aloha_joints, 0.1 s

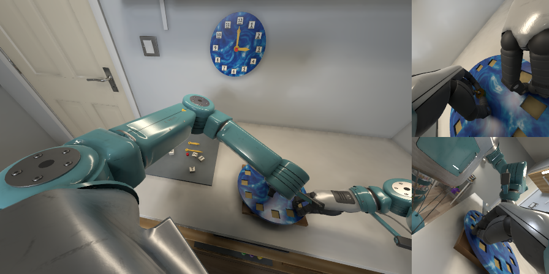R joints 76 15 -72 54 126 -86 -94, 486 -14 46, -24 34 -91, -53 74 41, 0, tips 13 50 120, 23 45 124, 3 52 125. L joints 92 24 -102 111 43 -93 114, 504 90 33, 0 0 -100, -92 -38 0, 10, tips 18 -29 107, 18 -64 108, 6 -44 74. Torso joints 239. Base. Head 47 41. Camera 154 61 501, 52 55 -66, 73 -68 0
[1.611, 0.412, -1.779, 1.931, 0.753, -1.631, 1.992, 0.10, 0.018, -0.029, 0.107, 0.018, -0.064, 0.108, 0.006, -0.044, 0.074, 1.325, 0.257, -1.256, 0.934, 2.195, -1.508, -1.648, 0.00, 0.013, 0.050, 0.120, 0.023, 0.045, 0.124, 0.003, 0.052, 0.125, 0.239, 0.000, 0.000, 0.000, 0.819, 0.715]

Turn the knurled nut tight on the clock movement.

[1.657, 0.532, -1.836, 2.011, 0.689, -1.356, 1.695, 0.09, 0.018, -0.030, 0.106, 0.019, -0.060, 0.106, 0.006, -0.044, 0.072, 1.324, 0.255, -1.259, 0.930, 2.192, -1.507, -1.648, 0.00, 0.014, 0.047, 0.121, 0.022, 0.046, 0.124, 0.004, 0.049, 0.124, 0.239, 0.000, 0.000, 0.000, 0.818, 0.715]
